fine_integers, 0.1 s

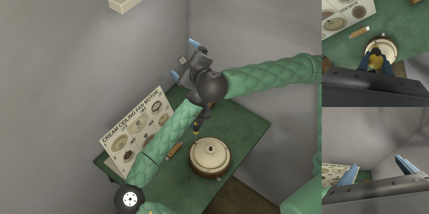R 660 40 1617, 89 -35 -31, -2 -69 72, 110. L 670 -69 1088, 0 0 -100, -49 -87 0, 31. Camera 117 604 2392, 46 -39 -80, -68 -73 -4
66045,3987,161651,20444,5082,12491,11000,67039,-6889,108754,30373,-8008,74,3090

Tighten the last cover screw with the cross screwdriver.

66001,4008,161668,20440,5079,12497,11000,67044,-6844,108526,30287,-8260,91,1986
